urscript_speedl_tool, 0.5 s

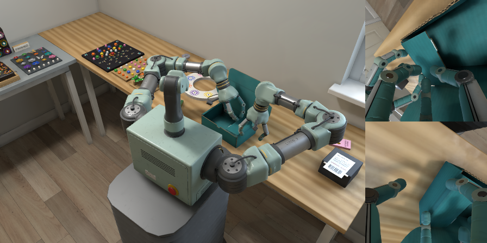R 287 949 995, -9 99 8, -66 -12 74, 76, tips 0 -46 147, 39 23 146, -40 23 146. L 225 918 1065, 39 81 -43, -54 59 60, 18, tips 0 16 147, 15 -9 146, -15 -9 146. Base. Camera 1032, -2 66 75, 100 3 0

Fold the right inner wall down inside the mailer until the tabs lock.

speedl(in_tool([0.000, 0.000, 0.000, 0.00, 0.00, 0.00]), a=5) # right
rq_move(111) # right
set_thumb([0.000, 0.000, 0.000]) # right
set_index([0.003, 0.000, 0.000]) # right
set_middle([0.000, 0.000, 0.000]) # right
speedl(in_tool([-0.001, 0.021, 0.040, 0.00, -0.01, -0.01]), a=5) # left
rq_move(253) # left
set_thumb([0.000, -0.016, 0.000]) # left
set_index([-0.011, 0.008, 0.000]) # left
set_middle([0.012, 0.008, 0.000]) # left
set_base([0.000, 0.000, 0.000])
